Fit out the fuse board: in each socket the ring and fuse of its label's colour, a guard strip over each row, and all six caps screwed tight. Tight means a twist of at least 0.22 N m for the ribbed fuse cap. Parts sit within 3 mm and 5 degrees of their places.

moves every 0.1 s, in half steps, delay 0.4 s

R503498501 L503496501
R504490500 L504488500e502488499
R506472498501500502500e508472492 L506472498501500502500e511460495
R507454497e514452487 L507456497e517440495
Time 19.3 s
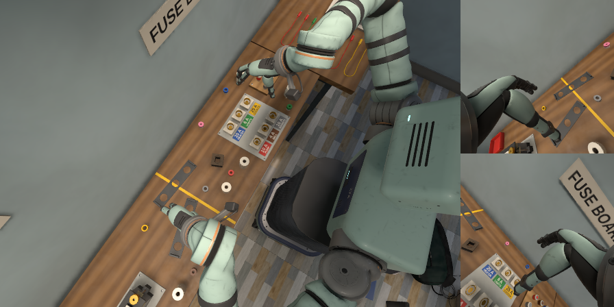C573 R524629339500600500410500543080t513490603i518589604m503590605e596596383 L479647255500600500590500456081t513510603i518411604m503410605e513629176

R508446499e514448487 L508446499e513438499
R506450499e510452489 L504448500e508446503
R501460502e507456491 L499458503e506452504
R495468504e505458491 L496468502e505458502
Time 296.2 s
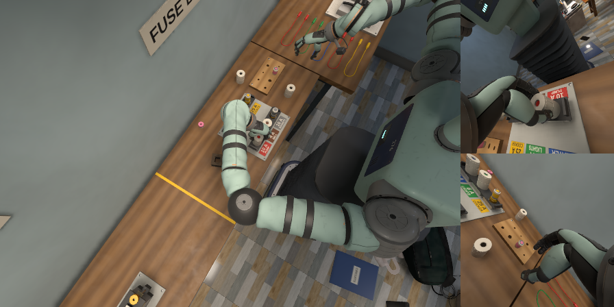C573 R580675409500600499407500536047t512510605i518569606m503569606e672617421 L535695329500600501400500498027t518481604i518440606m502443605e517639260

Lt500501500i500499500m500499500
Lt500502500i500498500m501499500
Lt500503500i500498500m501499499
Lt499507500i500493500m501493499
R498502492500492500500 L500486500t497507500m501491499
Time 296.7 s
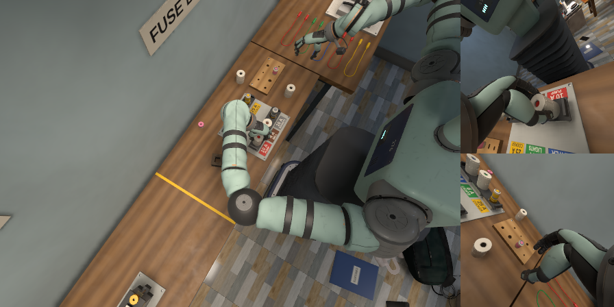C573 R580675408500600500407500536047t512510605i518569606m503569606e672617421 L534695328500600501400500499031t517482604i518438606m502440606e517638260

R494508480500484500500 L502474504t496505500
R491514471500476500500 L500466500500490500500i500499499m501497500
R488518464500470500500 L495460491500478500500
R485520458500466500500 L490466481500470500500
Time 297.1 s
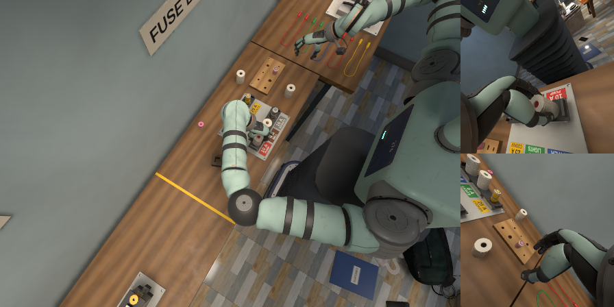C573 R580676408500600499406500534047t512510605i518569606m503569606e672617421 L534694328500600500400500500042t517488604i518432606m503434605e517638260

R486520456501464502500 L481478472500466500500t499500500m500501500
R486518457501466502500 L477486465499464498500
R485520458500466500500 L476488463501462497500
R485520458500464500500 L477488465502462499500
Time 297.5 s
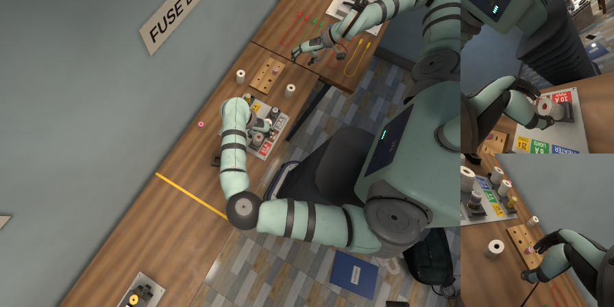C573 R577680401500600499401500513047t512510605i518569606m503569606e669623423 L533687327499600500401499485046t514490604i518431605m504431605e516634255

R486522460500466500500 L477490465500462500500
R491526471500468500500 L477490465500464500500e506482447
R494528480500472500500 L475490466500464500500
R499526489500482500500 L477490465500464500500
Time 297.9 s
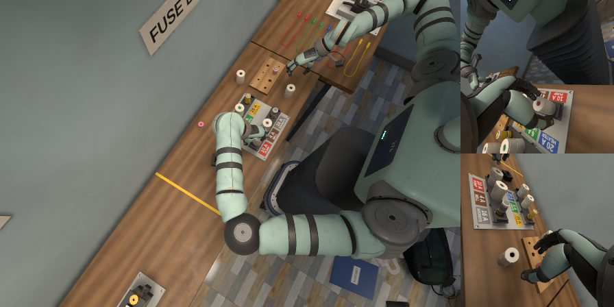C573 R573686391500600500402500483047t512510605i518569606m503569606e664630424 L527684319500600500411500455046t513490604i518431605m504431605e515632241

R503520496 L477490465500462500500
R502514499 L477488465500462500500
R502510499 L477488465500464500500
R502506499 L477490465500464500500
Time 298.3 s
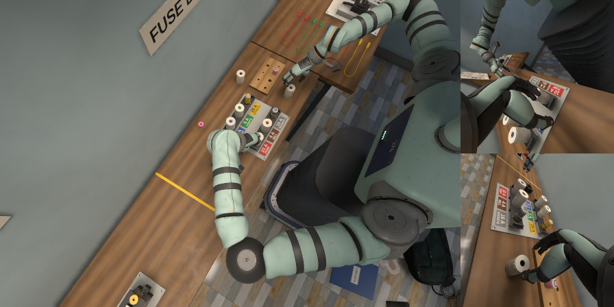C573 R572692387500600500406500466047t512510605i518569606m503569606e660635424 L522683312500600500425500434046t513490604i518431605m504431605e517628229

L478490467500464500500
L476490467500464500500
L475490466500464500500
L477488465500462500500
